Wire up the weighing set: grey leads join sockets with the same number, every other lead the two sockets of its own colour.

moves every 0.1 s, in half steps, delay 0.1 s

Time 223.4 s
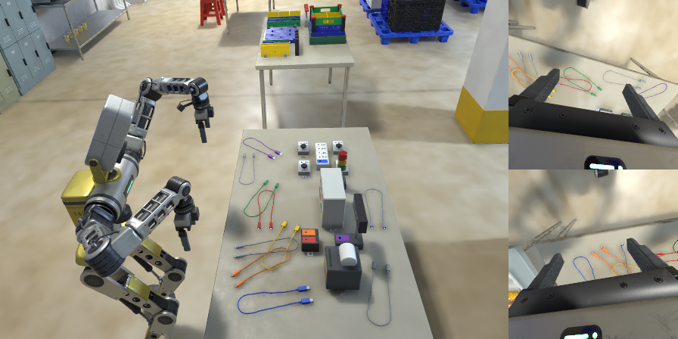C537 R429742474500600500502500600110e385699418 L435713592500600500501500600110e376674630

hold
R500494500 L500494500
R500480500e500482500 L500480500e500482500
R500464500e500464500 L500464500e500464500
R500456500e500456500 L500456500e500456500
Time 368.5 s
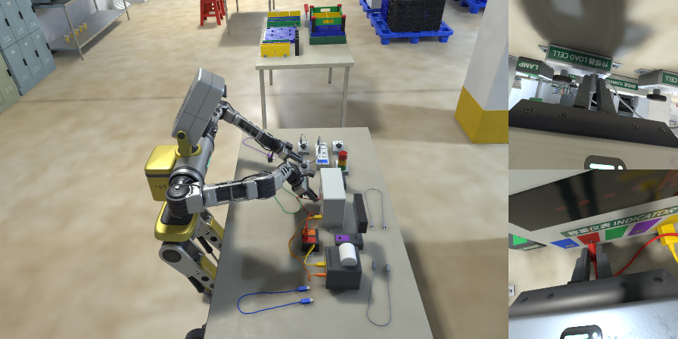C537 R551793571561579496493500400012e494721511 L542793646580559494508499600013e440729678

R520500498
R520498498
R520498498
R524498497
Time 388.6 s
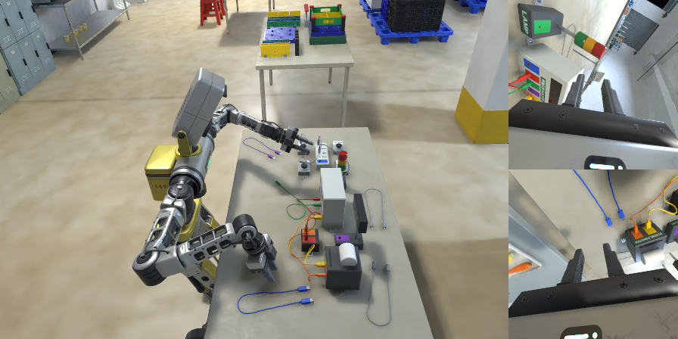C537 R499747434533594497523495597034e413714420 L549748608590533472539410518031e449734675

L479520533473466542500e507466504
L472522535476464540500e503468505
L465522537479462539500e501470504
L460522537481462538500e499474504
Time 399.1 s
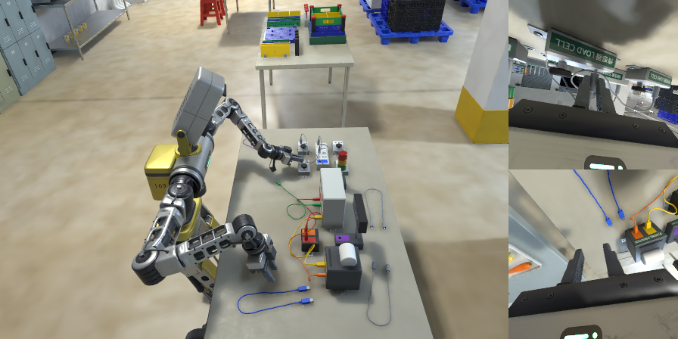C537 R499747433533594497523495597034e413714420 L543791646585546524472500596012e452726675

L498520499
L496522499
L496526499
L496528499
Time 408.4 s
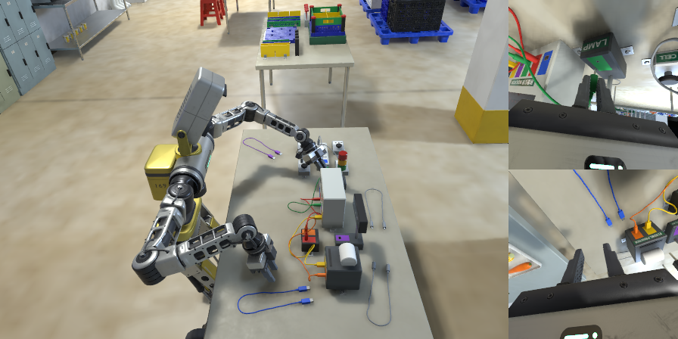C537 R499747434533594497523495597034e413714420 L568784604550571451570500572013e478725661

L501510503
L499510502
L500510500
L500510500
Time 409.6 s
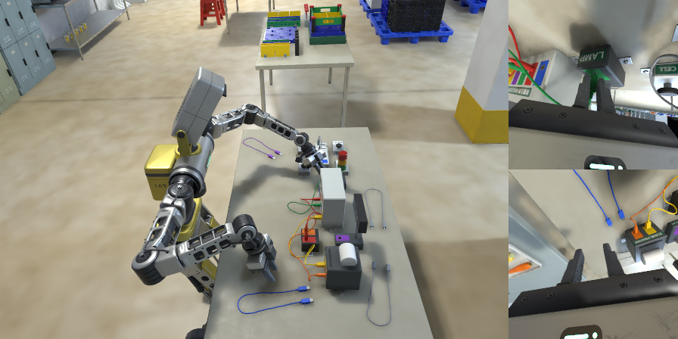C537 R499747434533594497523495597034e413714420 L568789604551570450570501572013e478729661

L498524499
L498528499
L496530499
L496526499
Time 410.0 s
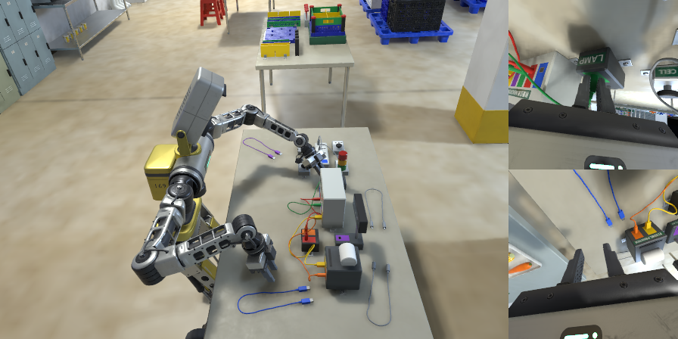C537 R499747433533594497523495597034e413714420 L568791604551569450570500572013e478729661

L496530501
L494536500
L494540500
L493542502
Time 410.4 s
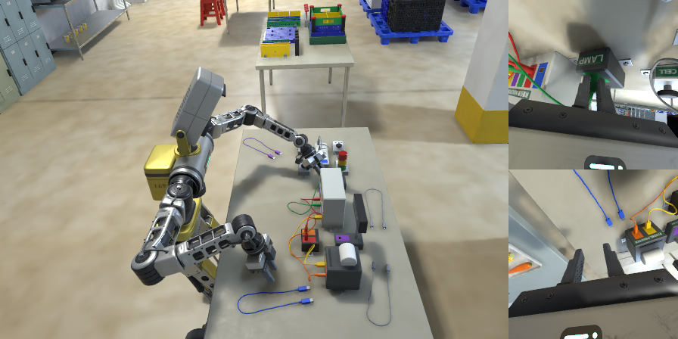C537 R498746433533594497523494597034e413714420 L568791604553568449570500572013e477730661

hold
hold
R511514510501498498492 L496522501
R522530522499494496500 L500504500e510484495
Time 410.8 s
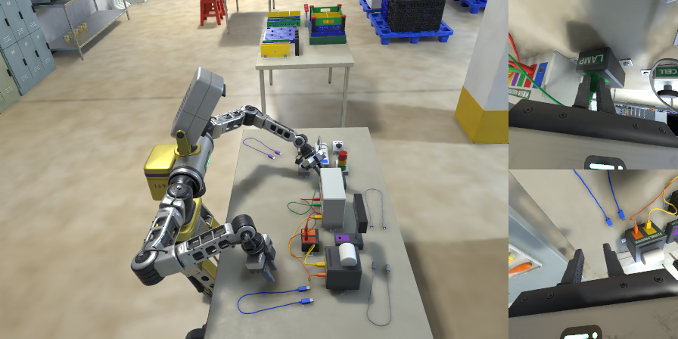C537 R499747434534594497523494597034e413714420 L568791604553568449570500572013e477730661

R534548537497488491500 L501500498
R544560551497484484500 L501500498503500503510
R550568559496480480500 L500500500
R552570559497476478500
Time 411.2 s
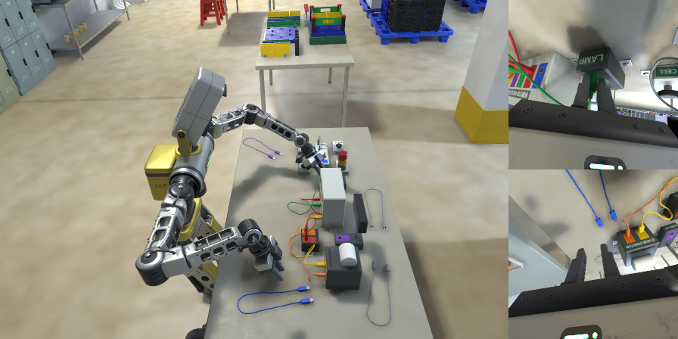C537 R507758442542591499513495599026e415714420 L568791604551570450570500572023e478728660

R552572559496476475500
R551574557494478475500
R543574548494482479500
R533568534497486484500 L497498501
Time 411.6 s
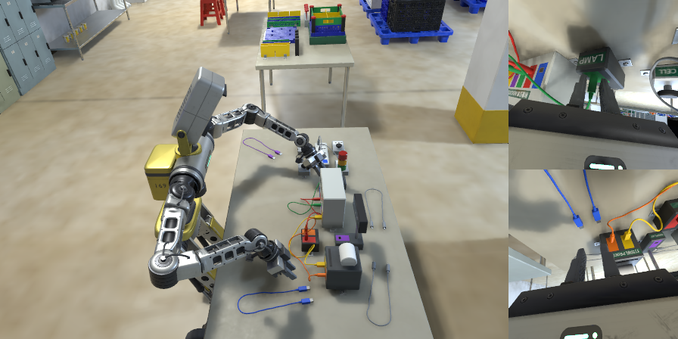C537 R517774455556583504496498600026e422718420 L568791604551571450570500572023e478728660

R522554518497490491500 L491486509497500497500
R511538506497496495500 L479468520496500494500
R504520501 L460450537499498496500
L445434551506498502511
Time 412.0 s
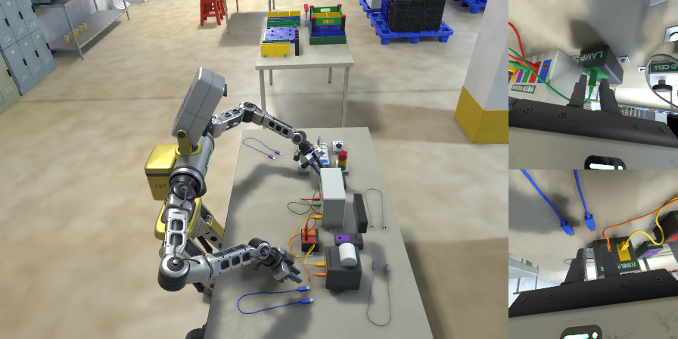C537 R522784458561579506490500600026e427722420 L564786607552568449570500572023e475727663

L434432565512496508500
L427436568519494513500
L422442571525492515500
L420442575528492516500
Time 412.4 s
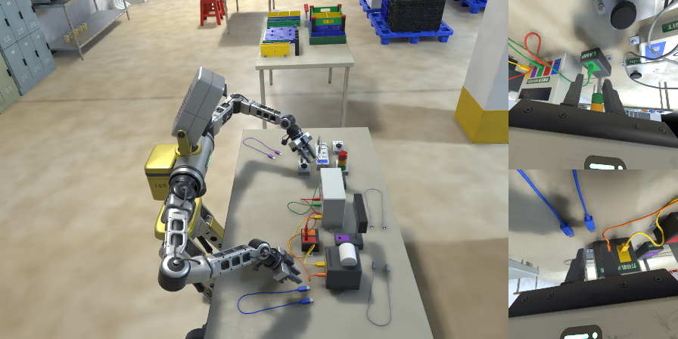C537 R521784458561579506490500600026e427722420 L550772621550576459567496574034e460719673

L420444577528490518500
L420444577528490518500
L420442577528492518500
L420442575528492518500
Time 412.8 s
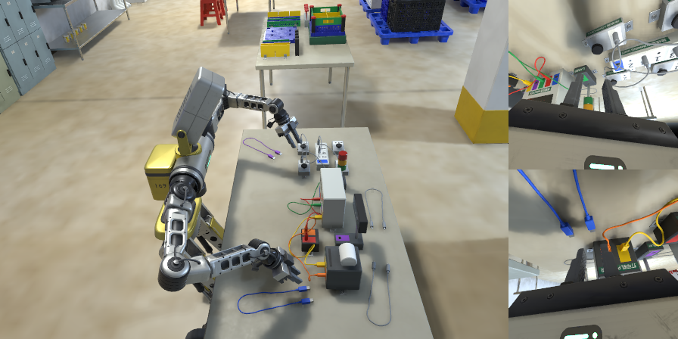C537 R521784458561579506490500600026e427722420 L533759637543588479562488577034e445716678

L427448566524492516500
L438454559519494513500
L454466544512496508500
L469476530507498504500
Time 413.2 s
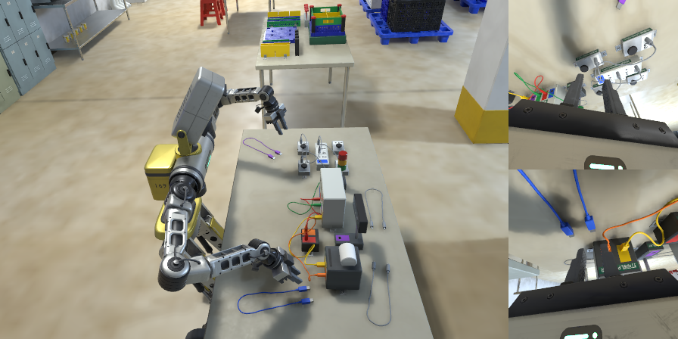C537 R521784458561579506490500600026e427722420 L518749651535594496560481578034e436716679

L485488514503500503500
hold
hold
hold
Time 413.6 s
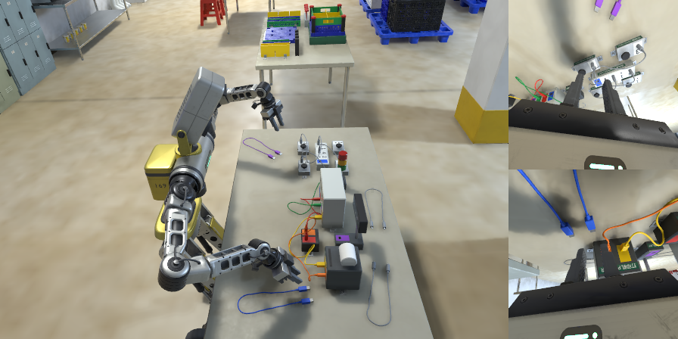C537 R521784458561579506491500600026e427722420 L515746653533594498560481578034e433716680

hold
R508522501
R515542501500498500500
R516554503
R512552502
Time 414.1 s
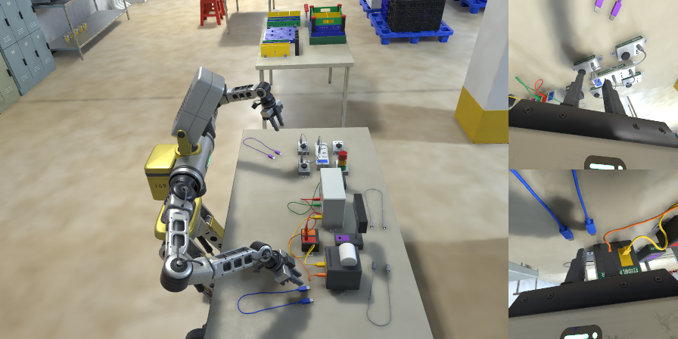C537 R523789458561579506490500599026e430724421 L515746653533594498560481578034e433716680

R510548501
R506542500e518510504
R504532501
R504520501
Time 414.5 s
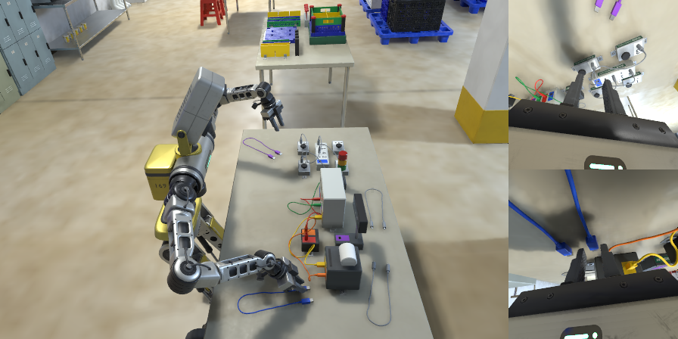C537 R525798458561579506490500599026e434728422 L515746653533594498560481578034e433716680

hold
hold
R498502499500500500474
hold
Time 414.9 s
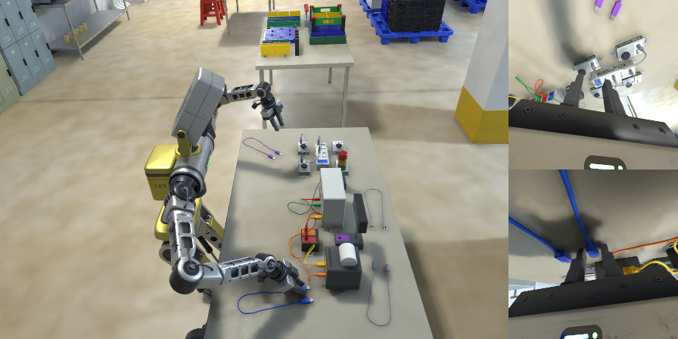C537 R526802459561579506490500599026e435728422 L515746653533594498560481578034e433716680

R499502497500500500500
hold
hold
hold
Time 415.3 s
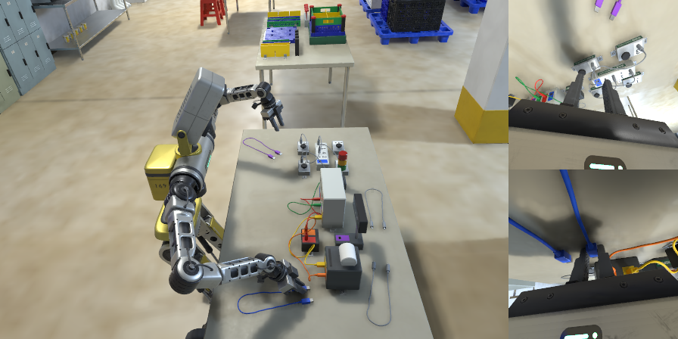C537 R525802459561579507489500599016e435728422 L515746653533594498560481578034e433716680

R498484499
R498462499500500500500
R497434501
R496420501
